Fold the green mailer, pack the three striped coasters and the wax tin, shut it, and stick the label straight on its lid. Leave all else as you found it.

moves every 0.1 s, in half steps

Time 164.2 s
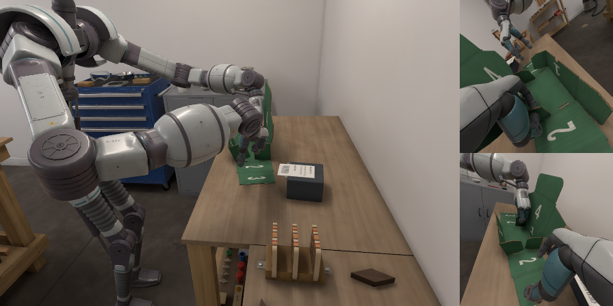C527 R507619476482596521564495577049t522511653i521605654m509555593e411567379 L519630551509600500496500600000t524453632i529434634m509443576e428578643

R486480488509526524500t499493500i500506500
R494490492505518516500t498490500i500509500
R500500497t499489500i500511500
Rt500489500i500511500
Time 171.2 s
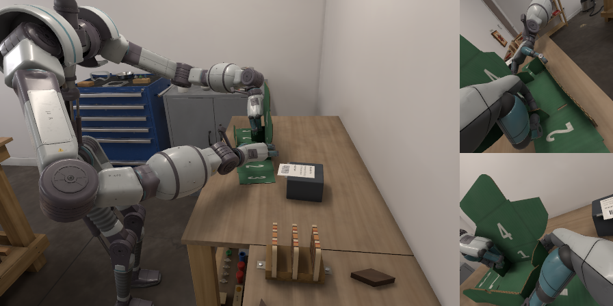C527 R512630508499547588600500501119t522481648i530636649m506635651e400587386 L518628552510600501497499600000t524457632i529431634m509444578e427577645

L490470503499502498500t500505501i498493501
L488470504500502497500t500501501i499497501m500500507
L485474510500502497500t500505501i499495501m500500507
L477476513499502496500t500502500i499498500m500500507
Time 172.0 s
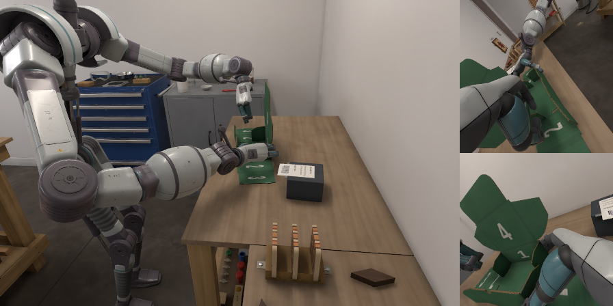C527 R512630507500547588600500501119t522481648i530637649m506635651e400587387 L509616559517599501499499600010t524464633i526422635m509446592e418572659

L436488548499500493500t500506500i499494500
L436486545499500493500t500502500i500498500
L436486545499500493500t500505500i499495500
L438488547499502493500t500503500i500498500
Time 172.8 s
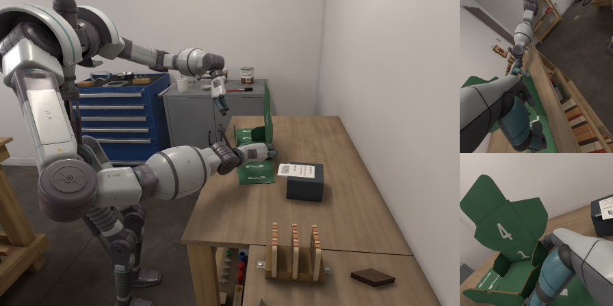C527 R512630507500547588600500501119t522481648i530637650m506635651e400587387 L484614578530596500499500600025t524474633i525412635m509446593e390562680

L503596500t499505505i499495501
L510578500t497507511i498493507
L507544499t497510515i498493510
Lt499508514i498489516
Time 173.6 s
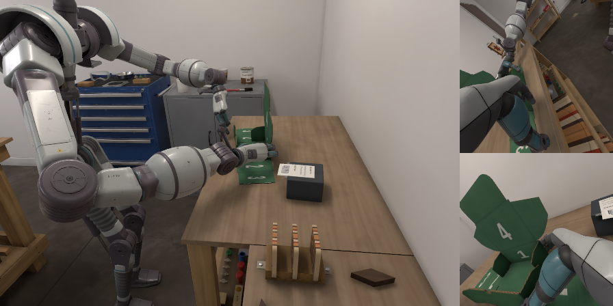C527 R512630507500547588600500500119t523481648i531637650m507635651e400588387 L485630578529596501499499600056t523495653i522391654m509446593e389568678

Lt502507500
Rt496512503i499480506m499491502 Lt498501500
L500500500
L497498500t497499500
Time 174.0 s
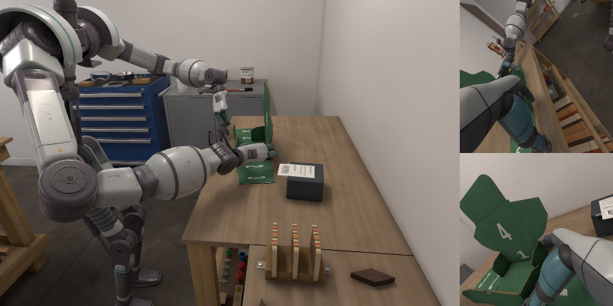C527 R512630507500547588600500500119t522480648i531636650m507634652e400588387 L485629578529596501499500600066t524501653i521384655m509446593e389568678

L496496498
L497498500
hold
hold
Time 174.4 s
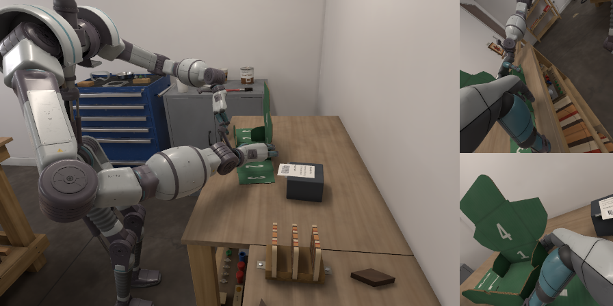C527 R512630507500547588600500500119t522479648i531635650m507634652e400588387 L484629578529596501499500600065t522500653i521384655m509446593e389567679

L528508503500500503500t500501500i500499500
L555514508499500506500i501500500
L571514502500500513500t500499500i500501500
L572512494501500520500t500499500
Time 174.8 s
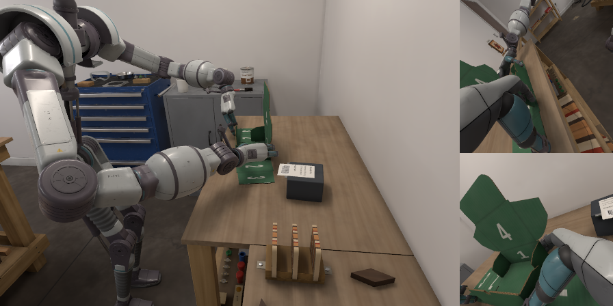C527 R512630507500547588600500500119t522479648i531635650m507634652e400588387 L494631579523597500500500600065t522500653i522384655m509446593e395571674

L569508478500500526500t500498500i500503500
L564504465501500527500t500493501i500508501m500500498
L551502449501498527500t500486501i500514501m500501496
L537502440501498524500t500485500i500513500
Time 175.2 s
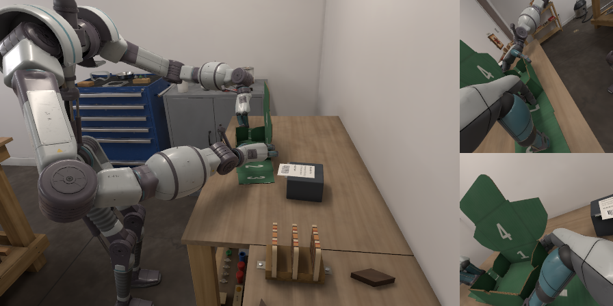C527 R512630507500547588600500500119t522479648i531635650m507633652e400588387 L505632571504600500500500600049t522491654i522396656m509446590e413575660

L516502434501498517500t500485500i500512500m500500496e554506449
L496500431t500507499i499490499m500499504
Rt500521504i499485504m500495500 L476502432t500507499i498486499
L465506433504500502500t500511499i498476498
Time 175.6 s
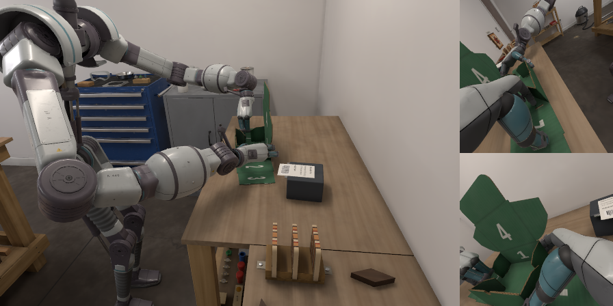C527 R512630507500547588600500501119t522480648i531636650m507634651e400587386 L503632558498600499500501600051t522491653i522394655m509446593e420577653

L474500464i499486498
Rt498518503i499483505m499493501 L489500486i499490498
hold
Li500499500
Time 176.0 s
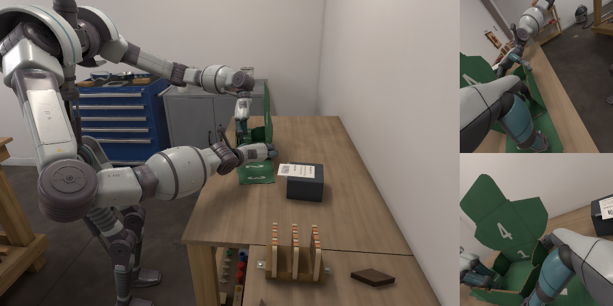C527 R512630507499547588600500501119t523482649i531637649m507636651e400587386 L501632555498600501500499600060t522494653i520383653m509445593e420578652

R500500500500500500500 Li501502500
Li501503501
Li501504501
Li501504501
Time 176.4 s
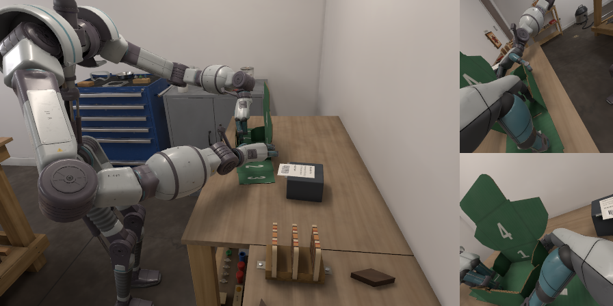C527 R512630507499547588600500501119t522482649i530637649m506636651e400587386 L501632555498600501499499600059t522495653i521385654m509445593e420578652

Rt497515503i499484505 L500500503t500501500
Rt499506502i500493503m500497501 L514500524499500498500t500503500i501501501
Rt501500500i501500500m500501500 L535496557498498494500t500501500i500502501
Rt501500500i500501500 L537492585494498492500t500503500i500498501
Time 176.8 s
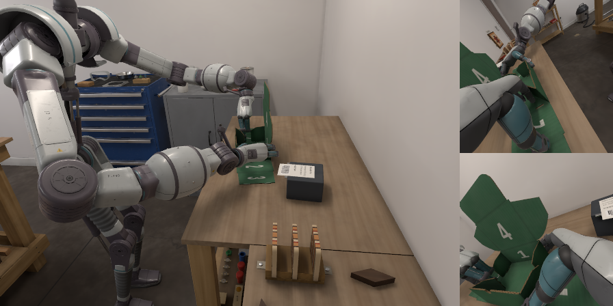C527 R512630507499547588600500501119t522480648i530638649m506636651e400587386 L505632560499600500499500600060t522496653i522387655m509445593e420577653

Rt500500499i500500499m500501499 L523486594490502490500t500501500i499500500
Rt500500499i500500499m500501499 L511482601486502488500t500504500i500496499
Rt500499499m500501498 L506478600482502484500t500502500i500499499
Rm500501499 L505478603481502482500t500505500i500495500e443486550
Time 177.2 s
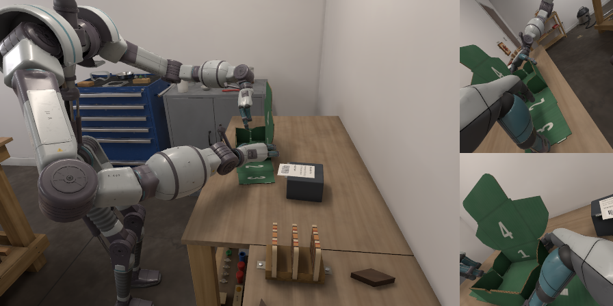C527 R512630507499547588600500501119t523479647i531641647m506638649e400587386 L509627582510599488501512599064t521499653i521385654m509445593e410575663

L507478602480504485500t500501500i500498500e448486544
L507476602480504485500t500502500i500498500e452488536
Rt499501500 L506478600480504485500e455494530
Ri500498501 L507476602482502484500t500504500i500496500e460494524
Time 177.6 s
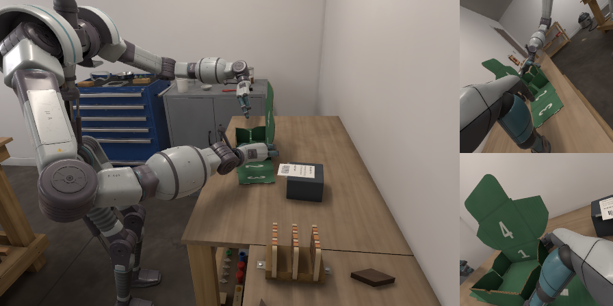C527 R512630507499547588600500501119t522478647i531641647m506638649e400587386 L511621603521594473506526596067t521502653i521382654m509445593e400572671

L506480600480502485500t500507500i500494500e467498519
L505484570486502488500t500510499i500491499
R500504500i499497501 L502498532t500509499i500492499
Rt500502501i499497502
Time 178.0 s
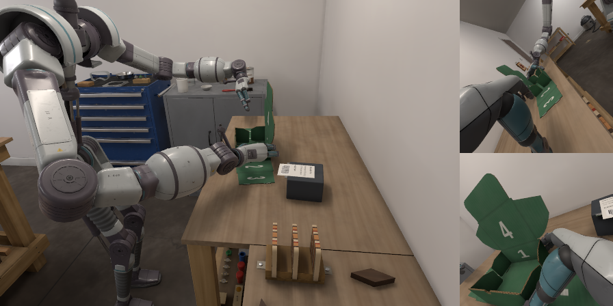C527 R512630508499547588600500501119t522478646i530641647m506638649e400588386 L512619615527590465509534594082t521512652i521373653m509445593e395572673

hold
hold
Ri500497501 L498502501500500500500
R498500501
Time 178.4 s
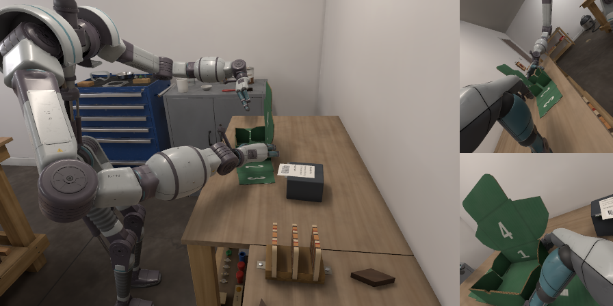C527 R512630507499547588600500501119t522478647i530640648m506638649e400587386 L512619614526590466508533594085t521514652i521372653m509445593e395572673

R496498501t500503501i501497501 L500500500
R494498499
hold
hold
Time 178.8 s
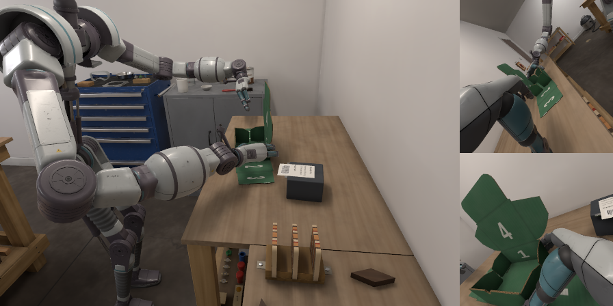C527 R511630507499547588600500501119t522479647i531640648m506638649e399587386 L512619614526590466508533594085t521514652i521372653m509445593e395572673

hold
Rt501502500
hold
hold
hold
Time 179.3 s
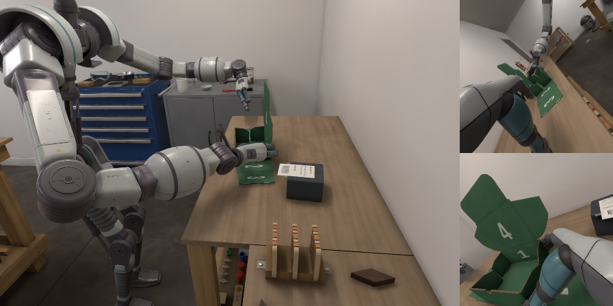C527 R511630507499547588600500501119t523480647i531640648m506638649e399587386 L512619614526590466508533594085t521514652i521372653m509445593e395572673

Ri499498500
hold
hold
Rt500500501
hold
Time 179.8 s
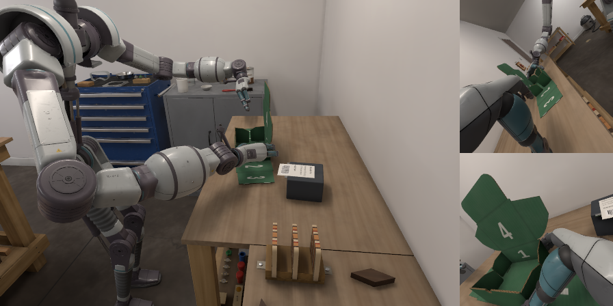C527 R511630507499547588600500501119t523480647i530639647m506638649e399587386 L512619614526590466508533594085t521514652i521372653m509445593e395572673

hold
hold
Ri501499501
Rt500502500
hold
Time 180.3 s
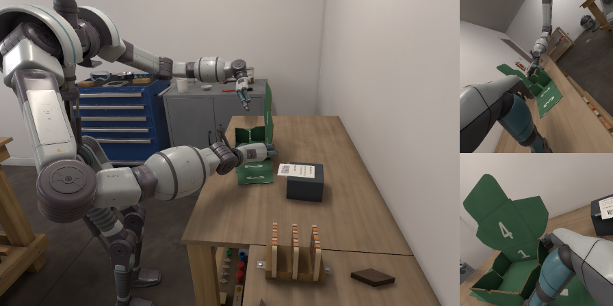C527 R511630507499547588600500501119t523479647i530640647m506638649e399587386 L512619614526590466508533594085t521514652i521372653m509445593e395572673

hold
hold
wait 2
Rt499497499i499500500m499498502 L500506500t500498501i500501500
Ri499501500m499495504 L500510500t500495502i500502501
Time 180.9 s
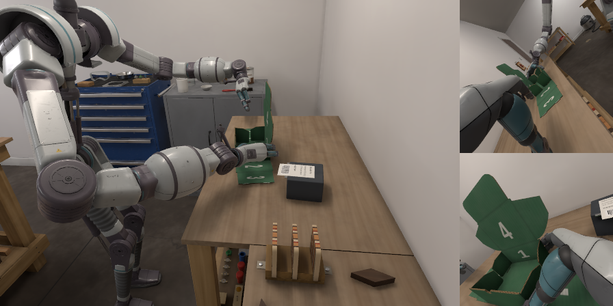C527 R511630507499547588600500501119t522478646i530641647m506638650e399587386 L512620614526590466508533594083t521513652i521375654m509445593e395572673

Rm499491505 L500512500t500493502i500502501m500500499
Rm500495503 L500510500t500499500i500502500
Rt499505502i500495502m500500499 L500510500t500499500
R498498501501500502500t499515505i500490504m500498499 L499510498
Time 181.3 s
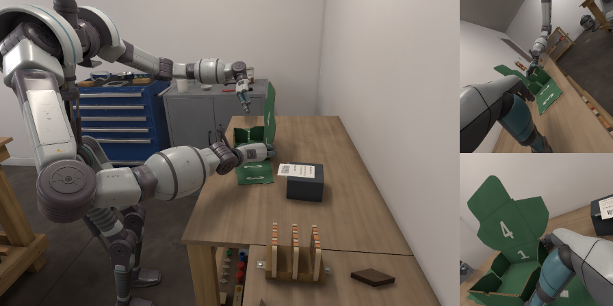C527 R511630507499547588600500501119t522476646i529641647m505635652e399587386 L512622614526590466508533594075t521509653i522382656m509445592e395573673

R498492501508500501500t500523507i500485505m500494500 Lt500494501i500501500m500500499
R500484500516500500500t501523506i500486504m500492501 Lt500498500i500495498m500500501
R502480499520500499500i500488504m501490502 L500500500t500496501i500497499m500501500
R502476499521500501500m501489502 Lt500492501i500502500m500500497
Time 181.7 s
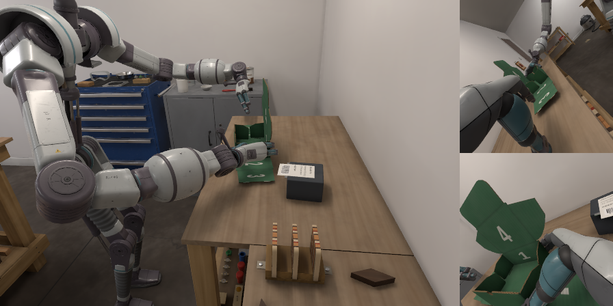C527 R511627507499539592600500501119t521481648i530635649m505635652e399588386 L512622614526590466508533594070t522506654i522384657m509446593e395573673

R500476500521500501500i499490503 L500502500t499500500i500493498m500500501
R499474498521500501500 Lt500497500i500496499m500500499
R499478498521500501500 Lt500505499i499489497m500500502
R500478497520500499500
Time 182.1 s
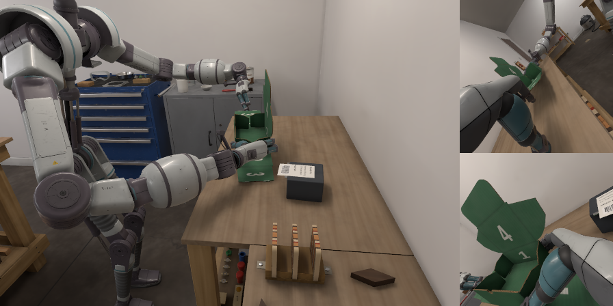C527 R511620507499524597600501501119t523483649i530636648m505636652e392598391 L512622614526590466508533594068t521503654i522385657m509446592e395574673

R500486500514500499500
hold
hold
Rt498517504 Lt500501500
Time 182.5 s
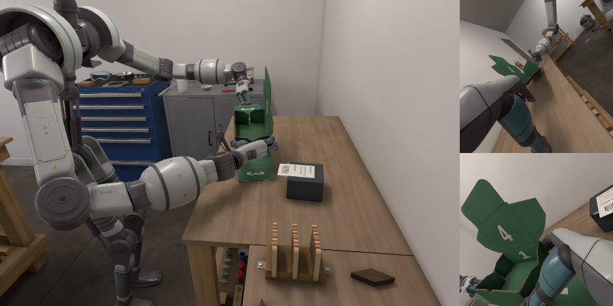C527 R511619507499519598600500501119t523483649i530637648m505636652e389603395 L512622614526590466508533594071t521506653i521383656m509446593e395574673

hold
hold
hold
R502500499
hold
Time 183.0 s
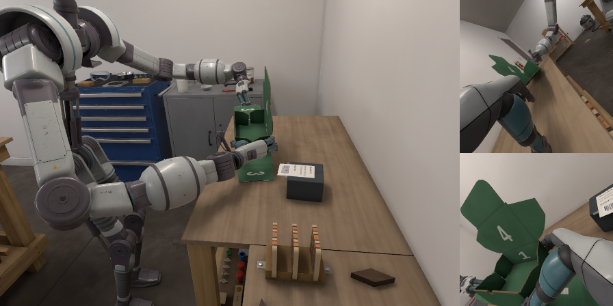C527 R511619507499519598600500501119t521482649i530636649m505636652e389603395 L512622614526590466508533594072t521506653i521383656m509446593e395574673

hold
R500498500
hold
L502496493
L505490481500502500500
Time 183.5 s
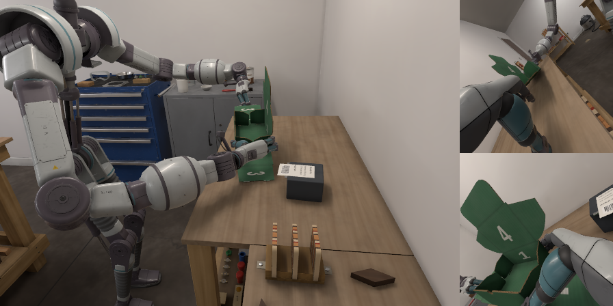C527 R511619507499519598600500501119t521482649i530636649m505636652e389603395 L512622614526590466508533594072t521506653i521383656m509446593e395574672

L505488468
R500500500 L504492463
R500506500496500501500 L501496469
R500514503487500500500 L500498477503500500500
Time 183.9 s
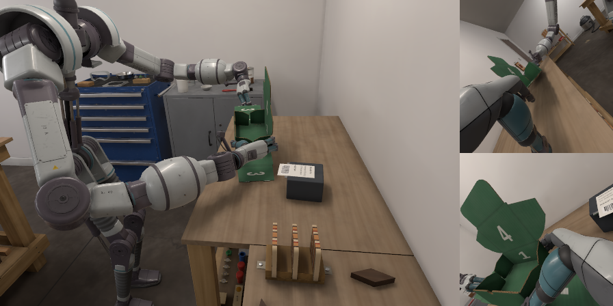C527 R511620507499520598600501501119t521482649i530636649m505636652e390602394 L513621607526590466509533594072t521506653i521383656m509446593e397575671

R500518503482500499500t500517504m501487502 L499496483504498499500
R498524501480500501500 L499494483507498499500t500495501i500498500m500500499e501488507
R500524500480500501500e544432462 L498492478510498500500t500488502i500505501m500500496e502486506
R501522502479500499500e551424465 L499490470510498500500t501479502i501515502e505488503
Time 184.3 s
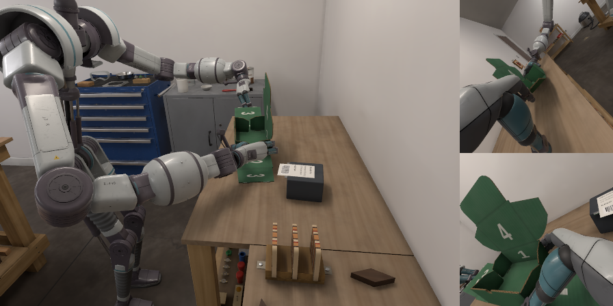C527 R511625508499533594600501501119t522482649i529636648m506636652e396591388 L513620604526592471508528596067t521502654i521384657m509445591e398573672

R500522500479500499500e543434474 L499492463510496500500t501482502i501515502m500500496
R498526501477500500500e523468490 L496490457510496500500t501480500i502517500m500500496
R500520500482500499500e506496501 L498480456513496500500t500491499i501506499m500500496
L497468461513496500500t500490499i501508499m500500496
